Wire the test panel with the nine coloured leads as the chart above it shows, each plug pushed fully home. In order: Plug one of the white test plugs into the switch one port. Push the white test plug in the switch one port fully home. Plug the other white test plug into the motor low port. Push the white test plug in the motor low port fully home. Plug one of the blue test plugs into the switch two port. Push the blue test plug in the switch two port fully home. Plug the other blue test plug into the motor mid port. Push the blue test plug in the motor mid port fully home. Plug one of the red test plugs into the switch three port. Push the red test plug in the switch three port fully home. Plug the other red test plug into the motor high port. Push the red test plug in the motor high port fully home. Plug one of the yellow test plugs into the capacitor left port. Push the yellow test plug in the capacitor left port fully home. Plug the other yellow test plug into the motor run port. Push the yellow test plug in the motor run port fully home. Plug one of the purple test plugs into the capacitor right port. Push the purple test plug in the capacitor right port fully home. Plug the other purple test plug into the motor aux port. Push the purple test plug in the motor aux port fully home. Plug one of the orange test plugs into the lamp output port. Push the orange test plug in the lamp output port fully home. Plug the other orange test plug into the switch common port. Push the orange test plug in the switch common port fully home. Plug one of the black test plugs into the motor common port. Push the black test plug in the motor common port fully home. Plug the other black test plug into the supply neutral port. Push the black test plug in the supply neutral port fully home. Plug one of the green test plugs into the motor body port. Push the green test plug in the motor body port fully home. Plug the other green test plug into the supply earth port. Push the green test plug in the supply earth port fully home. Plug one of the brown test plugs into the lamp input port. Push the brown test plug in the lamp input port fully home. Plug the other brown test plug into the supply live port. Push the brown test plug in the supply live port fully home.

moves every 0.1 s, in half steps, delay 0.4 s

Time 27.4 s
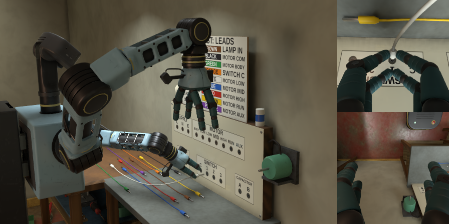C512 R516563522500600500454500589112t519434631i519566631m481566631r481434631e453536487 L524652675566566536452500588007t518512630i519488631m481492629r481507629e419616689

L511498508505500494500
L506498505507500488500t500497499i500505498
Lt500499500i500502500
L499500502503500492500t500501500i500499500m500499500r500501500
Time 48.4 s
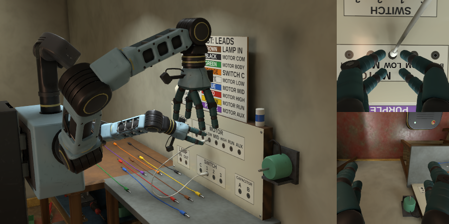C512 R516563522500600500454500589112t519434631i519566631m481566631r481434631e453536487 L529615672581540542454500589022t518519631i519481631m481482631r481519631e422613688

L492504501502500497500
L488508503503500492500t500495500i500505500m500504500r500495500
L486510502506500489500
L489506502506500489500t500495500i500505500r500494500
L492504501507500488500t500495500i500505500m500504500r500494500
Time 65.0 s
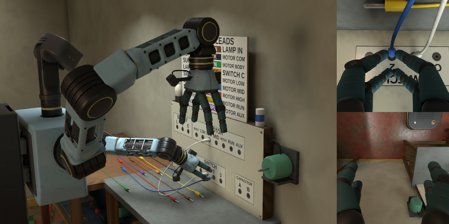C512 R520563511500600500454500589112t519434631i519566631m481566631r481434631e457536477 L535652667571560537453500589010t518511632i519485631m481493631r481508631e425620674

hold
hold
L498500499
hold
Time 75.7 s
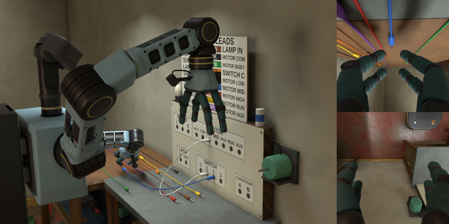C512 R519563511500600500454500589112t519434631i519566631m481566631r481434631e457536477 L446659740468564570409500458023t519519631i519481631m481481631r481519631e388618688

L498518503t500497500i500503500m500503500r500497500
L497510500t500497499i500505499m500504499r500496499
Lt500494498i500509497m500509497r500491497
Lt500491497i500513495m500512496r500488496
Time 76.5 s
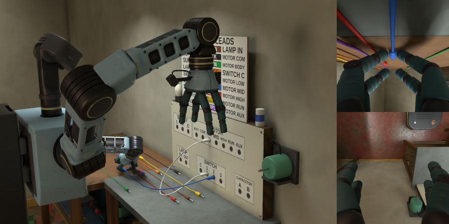C512 R519563511500600500454500589112t519434631i519566631m481566631r481434631e457536477 L445667744468564570409500458010t518513630i519486630m481489629r481511629e389620687

L496490499
L496478499
L497466500i500511496m500504499r500496499
L498460499t500496499i500506498m500500501r500500501
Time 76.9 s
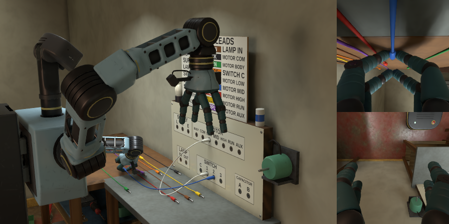C512 R520563511500600500454500589112t519434631i519566631m481566631r481434631e457536477 L445667744468564570409501458007t518511629i519488630m481494628r481506628e389620687

L498458499t500497500i500505499m500498501r500502501
L498464499t500497499i500505498m500499500r500501500
L498472499
L498484499
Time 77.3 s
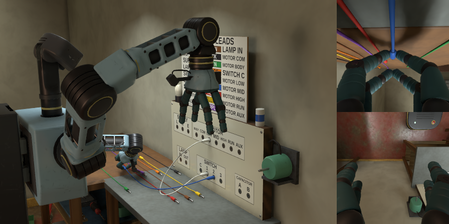C512 R519563511500600500454500589112t519434631i519566631m481566631r481434631e457536477 L445663744468564570409500458007t518512630i519488630m481493628r481506628e388619687

hold
L498496499
hold
hold
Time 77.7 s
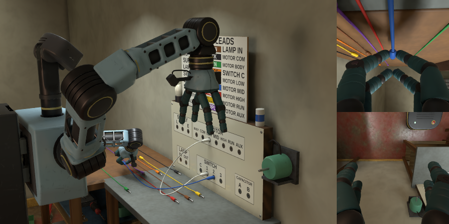C512 R519563511500600500454500589112t519434631i519566631m481566631r481434631e457536477 L445658744468564570409500458008t518512630i519488631m481492629r481508629e388617688

hold
L508492489500504500500
L518484476500510500500
L539468452500522500500
L555456431500534500500
L570444412500542500500t500496499i500506498m500501500r500499500
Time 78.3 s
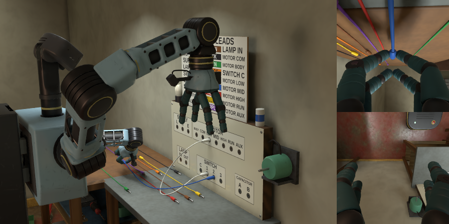C512 R519563511500600500454500589112t519434631i519566631m481566631r481434631e457536477 L445657744468564570409500458008t518512630i519488631m481492629r481508629e388617688

L578438404500548500500t500495498i500508497m500502499r500498499
L583434398500550500500t500494498i500509497m500504499r500496499
L586432397500550500500t500493497i500511496m500505498r500495498
L585432396500550500500i500512495m500506497r500494497e541496499
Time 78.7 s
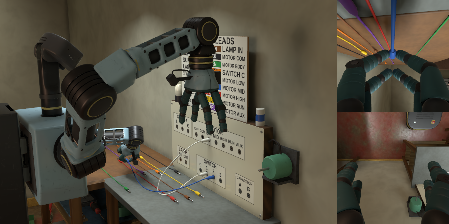C512 R519563511500600500454500589112t519434631i519566631m481566631r481434631e457536477 L451653737475564573405500468008t518512630i519488631m481492629r481508629e388617689

L585432396500550500500t500492497i500513494m500507497r500493497e550494498
L586432394500552500500
L586432394498552499500t500491497i500514494m500507497r500493497
L587432396498552499500
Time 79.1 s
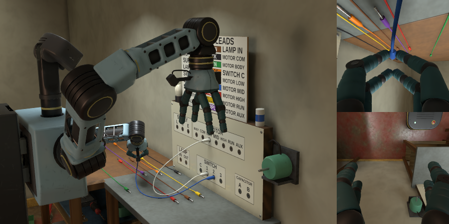C512 R519563511500600500454500589112t519434631i519566631m481566631r481434631e457536477 L465643721496564577400500495007t518511630i519488631m481493628r481506629e391617688

L587432396498552499500
L586432394500552500500
L585432396500552500500
L585434396500552500500
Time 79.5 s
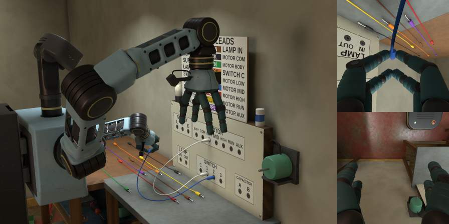C512 R520563511500600500454500589112t519434631i519566631m481566631r481434631e457536477 L480632704518564574403500524007t518511630i519488630m481494628r481506628e400616688

L586436394500552500500
L587444393498554499500
L588456391498554499500
L586476400498552499500
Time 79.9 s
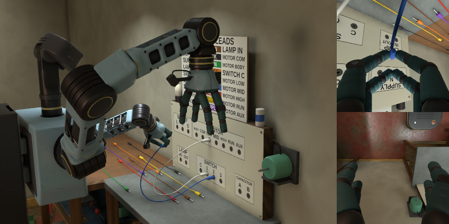C512 R520563511500600500454500589112t519434631i519566631m481566631r481434631e457536477 L495621687538565566414500551007t518511631i519488631m481494628r481506628e412615685

L584496410500548497500
L575510439500538497500
L564516466500526497500
L553516493
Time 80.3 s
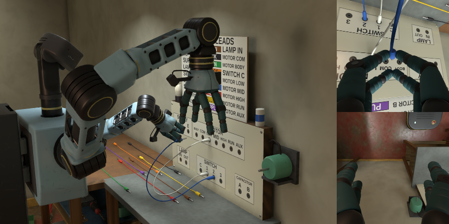C512 R520563511500600500454500589112t519434631i519566631m481566631r481434631e457536477 L510612669556565551432499574007t518511631i519488631m481494628r481506628e424611680

L546514510
L533510515
L522508514
L511504508
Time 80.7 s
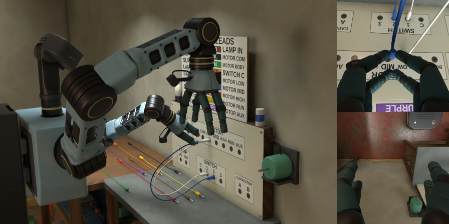C512 R520563511500600500454500589112t519434631i519566631m481566631r481434631e457536477 L524612657566565538451499587007t518511631i519488631m481494628r481506628e431611675

Lt500494498i499509497m500503499r500497499
Lt500496498i499505498m500499500r500501500
Li499506498
Li499506498
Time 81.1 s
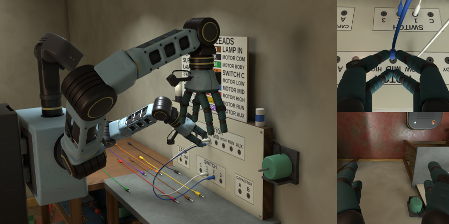C512 R520563511500600500454500589112t519434631i519566631m481566631r481434631e457536477 L531614658567565536453500588007t518511631i519488631m481494628r481506628e433610673

Lt500496499i499507498
hold
hold
L495498504
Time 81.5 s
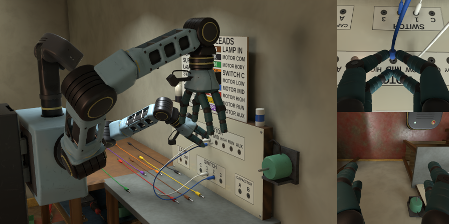C512 R520563511500600500454500589112t519434631i519566631m481566631r481434631e457536477 L531614658567565536453500588008t518511630i519487631m481492629r481507629e433610673

hold
hold
hold
hold
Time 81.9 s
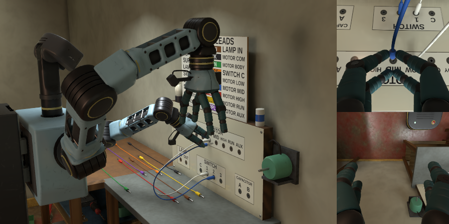C512 R520563511500600500454500589112t519434631i519566631m481566631r481434631e457536477 L531615658567565536453500588008t518511631i519487631m481492629r481507629e433610673

L505498506499502502500
L513498510498504503500
L519498512
L520498513499502502500
L520500513
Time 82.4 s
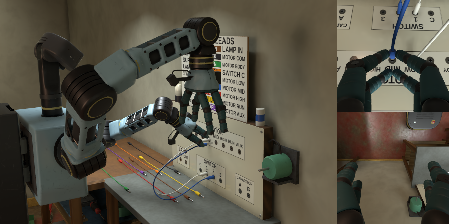C512 R520563511500600500454500589112t519434631i519566631m481566631r481434631e457536477 L531614659567565536453500588008t518511631i519487631m481492629r481507629e433610673

L519500512
L513498510503500492500
L505498506507500488500t500497499i499505498
L500498503507500488500t500499499i500502499
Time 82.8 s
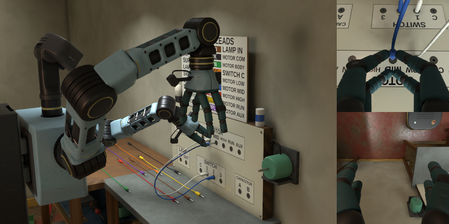C512 R520563511500600500454500589112t519434631i519566631m481566631r481434631e457536477 L534614660567566534455500589008t518511631i519487631m481492629r481507629e434609672

Lt500501500i500499500m500499500r500501500
Lt500503500i500497500m500496500r500504500
Lt500505500i500495500m500494500r500506500
Lt500506500i500494500m500493501r500508501
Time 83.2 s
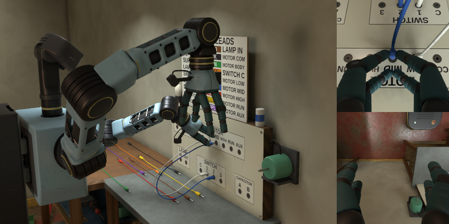C512 R520563511500600500454500589112t519434631i519566631m481566631r481434631e457536477 L537614662568564535454500589008t518511631i519487631m481492629r481507629e435609672

Li500496500m500493502r500507502
Lr500506502
Lm500496502
hold
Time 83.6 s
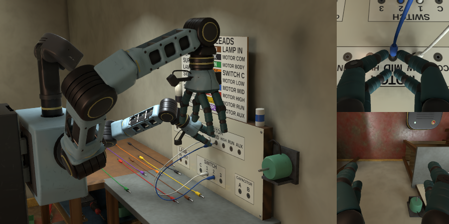C512 R520563511500600500454500589112t519434631i519566631m481566631r481434631e457536477 L537614662570561536454500589013t518514631i519485631m481489629r481510629e434610672

hold
L496502499503500492500t500501500m500499500
L491502498508500483500
L485506496512500474500
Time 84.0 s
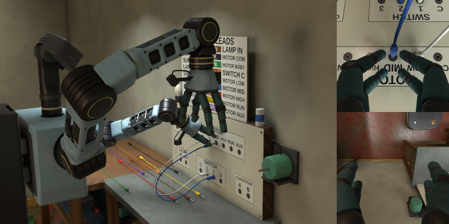C512 R520563511500600500454500589112t519434631i519566631m481566631r481434631e457536477 L537614662570561536454500589021t518518631i519481631m481482631r481518631e434610672

L482506494516500469500
L482506491516500469500
L482504491513500473500e470520513
L488500493507500480500
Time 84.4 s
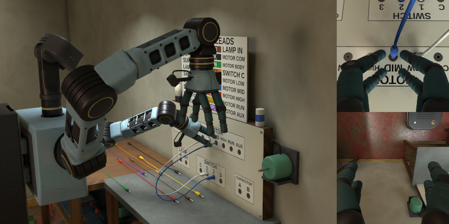C512 R520563511500600500454500589112t519434631i519566631m481566631r481434631e457536477 L537615662573556538454500589022t518519631i519481631m481481631r481518631e433611673

L492500497
hold
hold
hold
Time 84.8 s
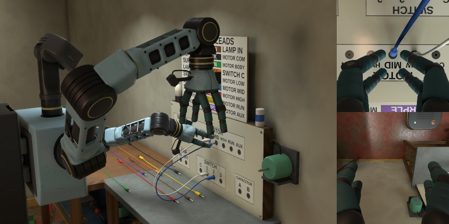C512 R520563511500600500454500589112t519434631i519566631m481566631r481434631e457536477 L535615660581540542454500589022t518519631i519481631m481481631r481518631e428616675

L493504502502500497500
L488510503505500494500t500496500i500506500m500505500r500496500
L488510503504500491500
L489506502506500489500t500496500i500506500m500505500r500496500
L493502500507500488500t500496500i500506500m500505500r500496500
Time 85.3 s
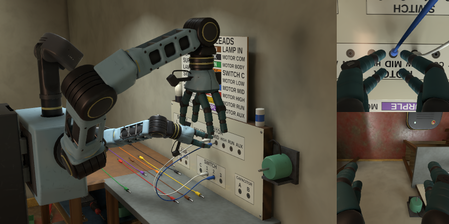C512 R520563511500600500454500589112t519434631i519566631m481566631r481434631e457536477 L534615660582538542454500589022t518519631i519481631m481481631r481518631e426616676

L493502500507500485500t500496500i500506500m500505500r500496500
L496500499507500485500t500496500i500506499m500505500r500496500
L496500499505500486500t500496500i500501499m500505500r500496500
L494500501504500491500t500501500m500505500r500496500
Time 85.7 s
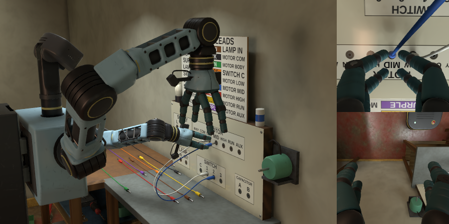C512 R520563511500600500454500589112t519434631i519566631m481566631r481434631e457536477 L533617661584533543454500589013t518516631i519486631m481485631r481515631e424618676

L494500501503500492500m500505500r500496500
Lr500496500
L497500500r500496500
Lt500490496i500515493m500514492r500486493
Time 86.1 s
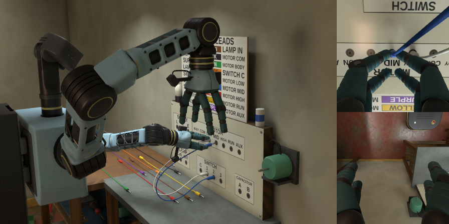C512 R520563511500600500454500589112t519434631i519566631m481566631r481434631e457536477 L533617660586525544454500589007t518512631i519489632m481491631r481510631e422620676

Lt500480491i500528484m500528482r500473483
Lt500475485i500536474m500536471r500465472
Lt500476486r500466473
Li500534475
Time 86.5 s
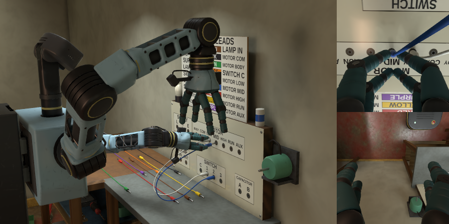C512 R520563511500600500454500589112t519434631i519566631m481566631r481434631e457536477 L532617660587521545454500589008t518513631i519489631m481494632r481508631e421620676

Lt500480489i500530480m500531477r500471479
L499496502t500484492i500525485m500526483r500476484
L500490500t500488495i500519490m500521488r500481489
L503488500t500492497i500514494m500515492r500487493
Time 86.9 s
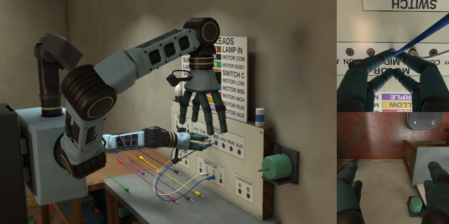C512 R520563511500600500454500589112t519434631i519566631m481566631r481434631e457536477 L532617660587521545454500589001t518510630i519492630m481496630r481505630e421620676

L504488501t500496499i500507497m500509496r500493497
L509490504
L512494507m500509496
L517496511t500494498i500510496m500510495r500490495
L520498513i500511495m500511494r500489494
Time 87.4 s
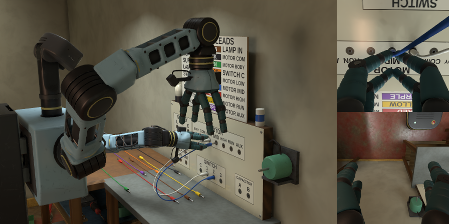C512 R520563511500600500454500589112t519434631i519566631m481566631r481434631e457536477 L533616660587521545454500589002t518510630i519492630m481496631r481506630e422620676

L522500514t500493497i500512495m500513494r500488494
L522500514t500492497i500513495m500514493r500487494
L523500515501500498500t500491496i500514493m500515492r500486493
L528500519t500490496i500516493m500516491r500484492
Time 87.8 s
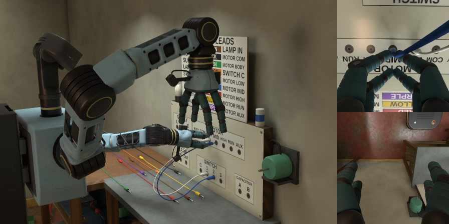C512 R519563511500600500454500589112t519434631i519566631m481566631r481434631e457536477 L534615660587521545454500589003t518511630i519491630m481495631r481507631e423619676

L523502515i500517492m500517490r500483491
Lt500489495i500518491m500518489r500482490
L507500508t500491496i500515493m500515491r500485492
L499500504t500498499i500505497m500504497r500495497
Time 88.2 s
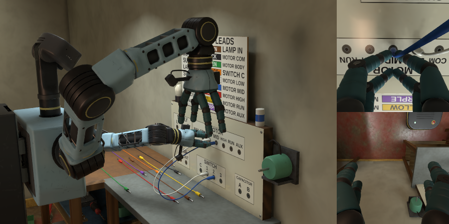C512 R519562510500600500454500589112t519434631i519566631m481566631r481434631e457536477 L537615662587522545454500589003t519510630i519491630m481496631r481507630e425619675

L493502502t500506501i500494500m500490500r500508500
L492502501t500508502i500490502m500486501r500512501
Lt500509502i500489502m500487501
L491498498t500505501
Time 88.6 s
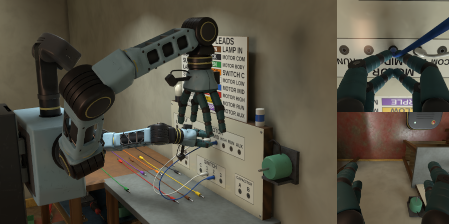C512 R519562510500600500454500589112t519434631i519566631m481566631r481434631e457536477 L538615662587522545454500589003t519510630i519492630m481496630r481507630e426619675

Lt500501500i500497500
hold
Lr500501500
hold
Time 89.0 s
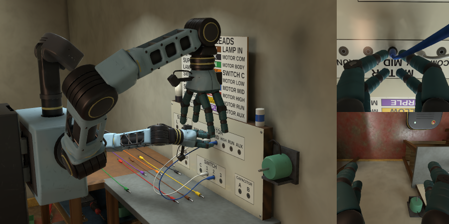C512 R520563511500600500454500589112t519434631i519566631m481566631r481434631e457536477 L538615662587521545454500589018t519518631i519484631m481485631r481516631e425619675

L497498500
L494496498
L486494495
L473488489498500503500
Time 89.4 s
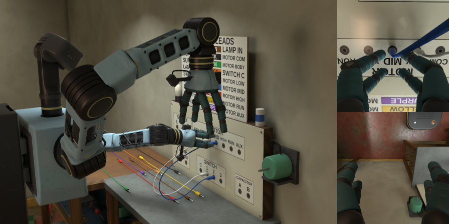C512 R520563511500600500454500589112t519434631i519566631m481566631r481434631e457536477 L537615662587521545454500589022t519519631i519481631m481481631r481519631e424619675

L459482484496498509500
L442472483491496518500
L426470491487492523500
L413478519486482525500e485482523
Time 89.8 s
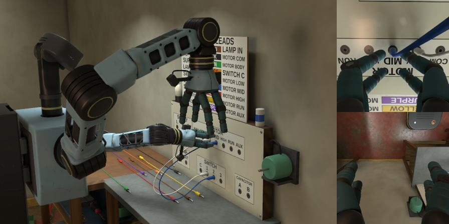C512 R520563511500600500454500589112t519434631i519566631m481566631r481434631e457536477 L537615662587521545454500589022t519519631i519481631m481481631r481519631e424619675

L404492550487472520500e472486527
L403510584489460517500e460492530
L403526607490454513500
L406536620493450510500
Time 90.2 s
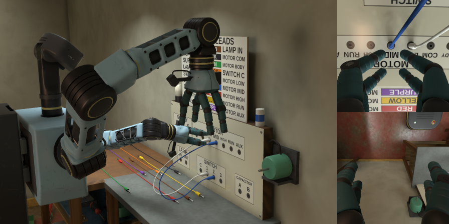C512 R520563511500600500454500589112t519434631i519566631m481566631r481434631e457536477 L528611659584530545453500588022t519519631i519481631m481481631r481519631e423618677

L409542626494448508500
L410544628494446508500
L410546628492446507500
L407548628492446507500
